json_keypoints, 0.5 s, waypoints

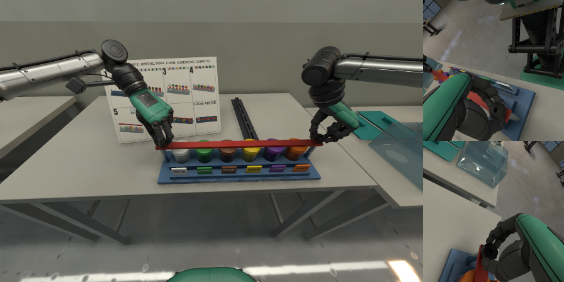R 467 -353 122, 0 0 -100, -23 -97 0, 22, tips 16 28 124, 24 65 126, 7 65 125, -10 43 56, -22 42 51. L 470 137 122, 0 0 -100, 61 79 -1, 22, tips 16 -28 124, 25 -65 125, 7 -65 125, -10 -42 56, -22 -42 51. Base. Head -2 34. Camera 161 -3 410, 72 -3 -70, -4 -100 1
{"right": {"points": [466.5, -352.6, 242.3, 471.9, -332.1, 122.4, 462.1, -373.1, 122.3], "thumb": [16.4, 27.9, 123.9], "index": [23.9, 65.0, 125.5], "middle": [6.6, 65.2, 125.0], "ring": [-10.4, 42.9, 55.8], "little": [-22.0, 42.0, 50.5]}, "left": {"points": [470.4, 137.3, 242.0, 482.8, 153.4, 121.9, 457.1, 120.1, 122.1], "thumb": [15.6, -27.7, 123.7], "index": [25.1, -64.7, 124.9], "middle": [6.5, -64.6, 124.9], "ring": [-10.1, -42.2, 56.1], "little": [-21.9, -41.7, 51.0]}, "base": [0.0, 0.0, 0.000], "head": [-0.040, 0.602]}

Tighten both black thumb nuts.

{"right": {"points": [468.5, -352.3, 240.7, 471.6, -338.6, 120.8, 464.6, -364.8, 120.7], "thumb": [20.4, 58.7, 111.7], "index": [20.8, 46.3, 118.6], "middle": [6.0, 49.5, 118.5], "ring": [-10.6, 43.2, 55.8], "little": [-21.4, 41.5, 51.3]}, "left": {"points": [470.2, 136.0, 242.0, 482.8, 134.1, 121.9, 456.2, 138.8, 122.1], "thumb": [18.4, -56.6, 112.5], "index": [21.7, -48.7, 119.2], "middle": [5.9, -49.1, 118.0], "ring": [-10.4, -42.1, 56.0], "little": [-21.5, -41.7, 51.0]}, "base": [0.0, 0.1, 0.000], "head": [-0.038, 0.600]}
